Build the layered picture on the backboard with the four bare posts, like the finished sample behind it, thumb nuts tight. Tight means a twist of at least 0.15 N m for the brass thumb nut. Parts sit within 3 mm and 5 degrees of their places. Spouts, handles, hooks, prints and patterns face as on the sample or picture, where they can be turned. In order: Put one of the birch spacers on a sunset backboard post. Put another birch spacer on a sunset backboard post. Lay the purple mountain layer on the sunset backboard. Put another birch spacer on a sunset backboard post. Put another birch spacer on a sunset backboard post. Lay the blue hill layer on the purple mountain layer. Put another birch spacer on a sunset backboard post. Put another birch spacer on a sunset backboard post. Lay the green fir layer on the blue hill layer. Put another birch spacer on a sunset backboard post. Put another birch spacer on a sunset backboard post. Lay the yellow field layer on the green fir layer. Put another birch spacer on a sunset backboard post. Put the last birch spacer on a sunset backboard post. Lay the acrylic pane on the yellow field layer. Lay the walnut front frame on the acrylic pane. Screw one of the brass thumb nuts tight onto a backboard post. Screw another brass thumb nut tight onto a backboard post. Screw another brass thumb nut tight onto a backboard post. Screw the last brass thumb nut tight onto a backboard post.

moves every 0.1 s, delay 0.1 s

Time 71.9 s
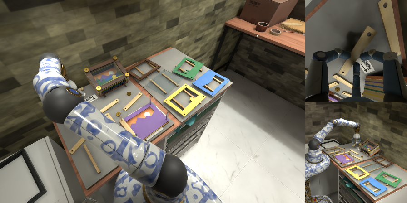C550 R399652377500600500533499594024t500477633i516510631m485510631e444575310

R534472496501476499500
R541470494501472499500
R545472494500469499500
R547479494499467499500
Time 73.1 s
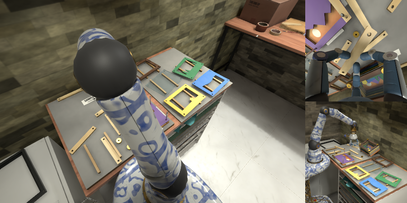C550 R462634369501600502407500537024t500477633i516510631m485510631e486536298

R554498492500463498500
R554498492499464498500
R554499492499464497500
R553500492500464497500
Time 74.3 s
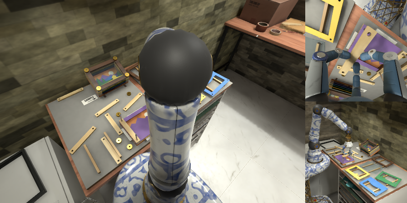C550 R506637361502600503422504437024t500477633i516510631m485510631e507531290

R500500500
hold
R500501500
R500502500
R500504500500501499500
R500507500
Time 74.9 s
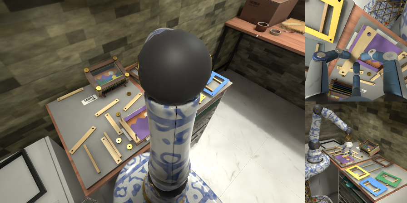C550 R506638361503600503422504437024t500477633i516510631m485510631e507531291

R500512500
R500517499
R500523500
R500527500
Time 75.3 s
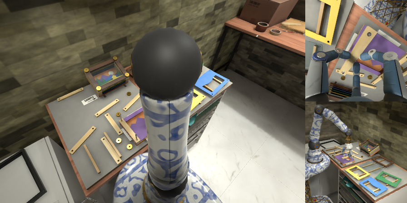C550 R506644361503600503422504438024t500477633i516510631m485510631e503532296

R500524500
R500519500e487506514
R500512500
R500505500
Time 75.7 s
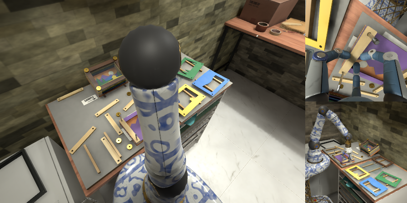C550 R506654361503600503422504438024t500477633i516510631m485510631e498535302

hold
R500500500
hold
hold
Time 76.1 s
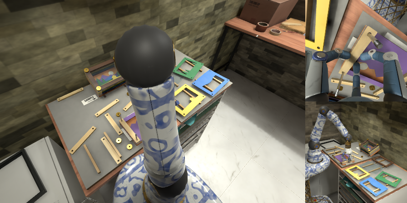C550 R506655361503600503422505438024t500477633i516510631m485510631e498535302

Rt500502499i499499499m501498499
R500499500t500501500i500499500m500499500
Rt500499500i501500500m499500500
R500498500t500498500i502501500m499501500
R500496500t500497500m498501500
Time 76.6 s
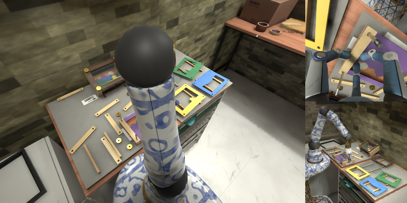C550 R506655361503600503422504438025t500476633i516510631m484510631e498535302

R500492500t500495500i506504501m493504501
R500482500t500497500i506503501m493503501
R500471500
R501464500
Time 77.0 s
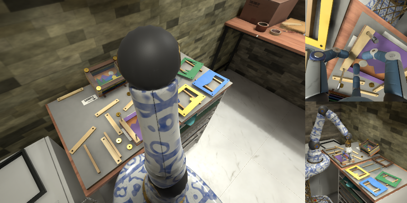C550 R506649361503600503422505438036t500472633i522513632m478513632e502533296

R500462500m498501500
R500471500499500500500i501500500
R500481500m499500500
R500491501
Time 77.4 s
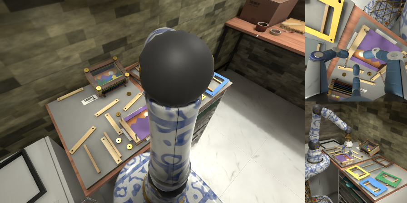C550 R506635361503600503422504438039t500472633i523514632m476514632e509531289

hold
R500500500
hold
hold
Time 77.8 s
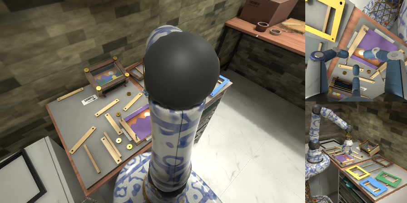C550 R506633361503600503422504438039t500472633i524514632m476514632e509531289

Rt500489505i510506506m491505506
Rt500463510i533519512m467519512
Rt500440504i557533504m443533504
Rt500435491i560535491m440535491
Rt500456486i540523486
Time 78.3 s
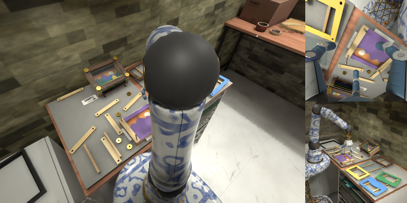C550 R506633361503600503422504438142t500415640i575543642m426543642e509531289

Rt500476488i521512487m479512487
Rt500491493
Rt500496497
R501500500500501500500t500502501i498499501m502499501
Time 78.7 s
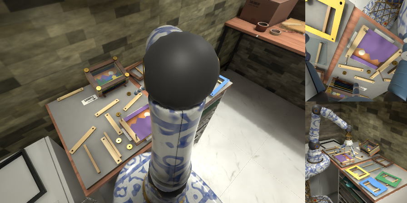C550 R506633361503600503422504438142t500392628i595555629m405555629e509531289

R504500503500505500500t500505505i495497503m504498503
R510500507500510501500i496498503
R518501514501519501500t500505504i495497503m504497503
R525502518501527501500t500505504i495497503m504498502
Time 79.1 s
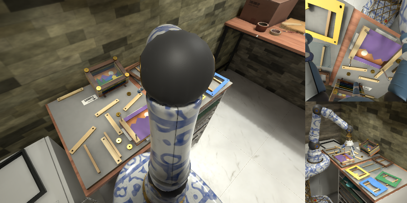C550 R511633365503600503412504452142t500397632i590552633m409553632e507531292

R529503521500532501500m504498502
R532504523500534501500t500501500i499500500m500500499
R533505523501534501500t500504502i495497503m504498503
R533506523501534500500t500500501i500500501m502499501e487514534
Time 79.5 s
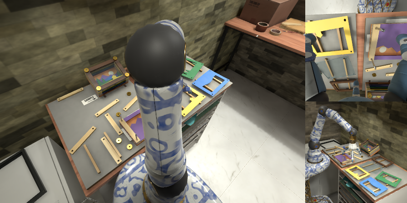C550 R525635374502600501400502501142t500401635i586550635m413551634e501535304

R533508523501535500500e488517537
R531509523501534501500t500499499e493518536
R532509522501533501500
R533509523501534500500
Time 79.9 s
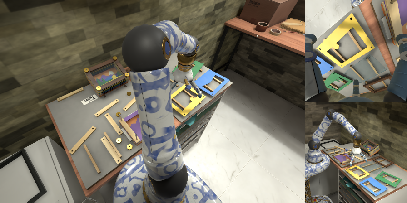C550 R539639384501600501414501552142t500401635i586550636m415550635e497543321

R532510523501534500500
R532510523501534500500
R532509523501534501500
R532509523501534501500e513529531
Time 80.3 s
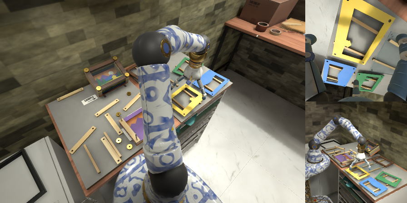C550 R553643395501600500453500588142t500401635i586550636m414550635e501555337

R532510522501534500500
R532510523501534500500
R533509523501534500500
R533509523500534500500
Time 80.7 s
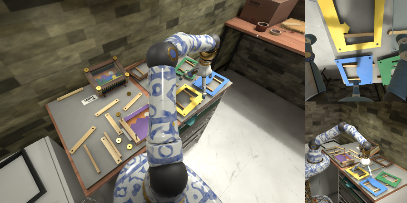C550 R568648405501600500504500600142t500401635i586550636m414550635e510569349

R532509523501534500500
R532509523501534500500
R531509522501533500500
R528509520501529500500
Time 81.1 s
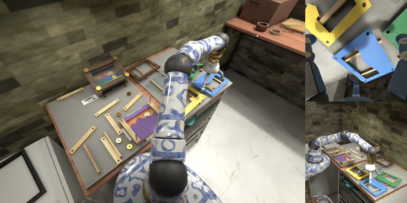C550 R582652415501600499554501584142t500401635i586550636m414550635e527585355

R521508514501522500500
R514506509501514500500
R506502505501506500500
hold
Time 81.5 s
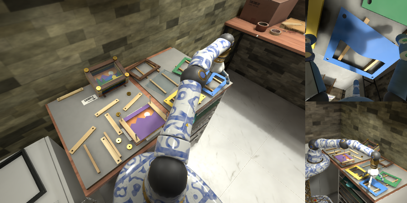C550 R588655419500600499572501569142t500401635i586550636m414550635e539594355

R500499501
hold
hold
R500503501501500500500
R501507501
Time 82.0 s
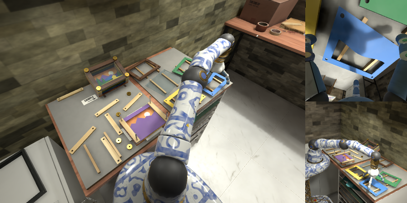C550 R588655420500600500572500569142t500401635i586550636m414550635e539594355

R501511501
R501513501
R500511501
R500506500
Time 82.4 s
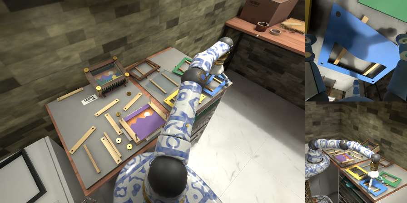C550 R589661420500600500572500569142t500401635i586550636m414550635e539596356

R500502500
hold
Rt500501501i495497504m501499502
Rt500506506i490494508m506496506
Rt500510508i493496505m509494508
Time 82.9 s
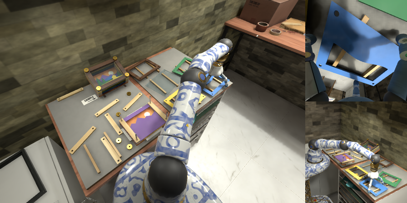C550 R589661420500600500572500569142t500402635i584549637m415549636e539596356

Rt500511508i494496505m510494508
Rt500501500i495498503m503499502
Rt500500499i490495505m507497503
Rt500502500i487493506m510495504
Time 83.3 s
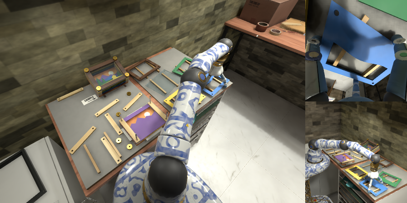C550 R589661420501600500572500569142t500409641i581546641m418547640e539596356

R500499500500500500500t500504501
R500496500i489496505
R500491500m510497504
R500486499
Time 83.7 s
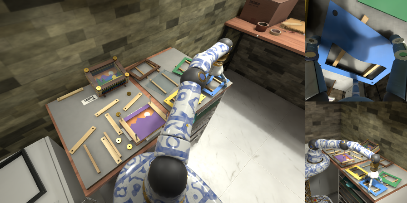C550 R589660420501600500572500569142t500409641i579543642m418545640e539596355

R500487499
R500490500
R500494500m510497505
hold
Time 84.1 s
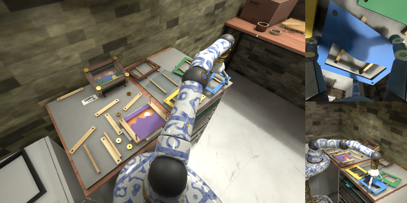C550 R589655420501600500572499569142t500409641i579544642m418545639e540594355

Ri489497504
hold
R499499500500499500500
R495496497500495500500m511497505
R488492492500489500500e472482503
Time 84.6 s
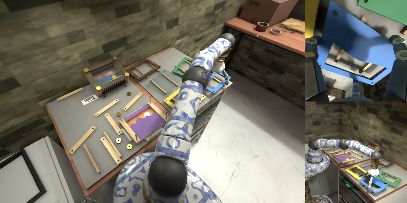C550 R588654420501600500571500570142t500410641i579544641m418545639e538592355

R478487484500480499500
R469485478500472499500
R463485473499467500500
R461486471499464500500i490497505
